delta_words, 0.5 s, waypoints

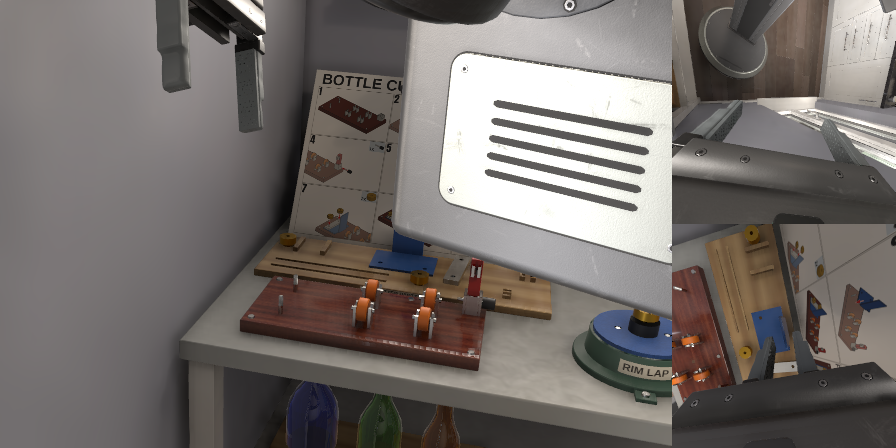R 154 374 1161, -32 94 7, 23 0 97, 25. L -92 135 642, 12 84 -52, -39 -44 -81, 110. Camera 1358, 2 35 94, 100 -5 0

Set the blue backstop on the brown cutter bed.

R left 12 down 44 away 4 tipaway 0 L right 0 tipaway 0
